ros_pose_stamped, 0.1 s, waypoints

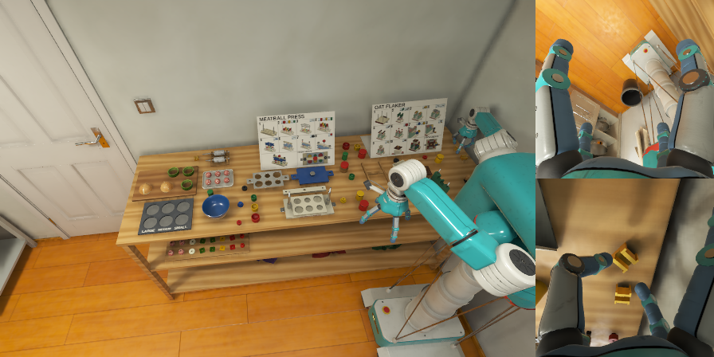R -297 -722 50, -1 2 -100, -78 63 1, 40, tips 0 -27 123, 96 0 109, 0 27 123, -95 0 110. L 467 -54 418, 0 0 -100, 0 -100 0, 126, tips 0 73 123, 73 0 123, 0 -73 123, -73 0 123. Base. Camera 845 417 1211, -2 -65 -76, -100 7 -4
right_pose: {position: {x: -0.2967, y: -0.7218, z: 0.0501}, orientation: {x: -0.430, y: 0.903, z: 0.008, w: 0.000}}
right_gripper: {position: 0.0404}
right_thumb: {thumb_x: 0.0000, thumb_y: -0.0268, thumb_z: 0.1232}
right_index: {index_x: 0.0959, index_y: 0.0000, index_z: 0.1086}
right_middle: {middle_x: 0.0000, middle_y: 0.0269, middle_z: 0.1233}
right_ring: {ring_x: -0.0951, ring_y: 0.0000, ring_z: 0.1097}
left_pose: {position: {x: 0.4673, y: -0.0539, z: 0.4177}, orientation: {x: -1.000, y: 0.000, z: 0.000, w: 0.002}}
left_gripper: {position: 0.1261}
left_thumb: {thumb_x: 0.0000, thumb_y: 0.0727, thumb_z: 0.1231}
left_index: {index_x: 0.0728, index_y: 0.0000, index_z: 0.1231}
left_middle: {middle_x: 0.0000, middle_y: -0.0728, middle_z: 0.1231}
left_ring: {ring_x: -0.0728, ring_y: 0.0000, ring_z: 0.1231}
base: {forward: 0.0000, left: 0.0000, turn_left: 0.000}

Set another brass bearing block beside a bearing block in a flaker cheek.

right_pose: {position: {x: -0.2971, y: -0.7236, z: 0.0254}, orientation: {x: -0.435, y: 0.901, z: 0.009, w: 0.001}}
right_gripper: {position: 0.0410}
right_thumb: {thumb_x: 0.0000, thumb_y: -0.0273, thumb_z: 0.1235}
right_index: {index_x: 0.0952, index_y: 0.0000, index_z: 0.1095}
right_middle: {middle_x: 0.0000, middle_y: 0.0277, middle_z: 0.1232}
right_ring: {ring_x: -0.0966, ring_y: 0.0000, ring_z: 0.1087}
left_pose: {position: {x: 0.4674, y: -0.0536, z: 0.4172}, orientation: {x: -1.000, y: 0.000, z: 0.001, w: 0.000}}
base: {forward: 0.0000, left: 0.0001, turn_left: -0.001}
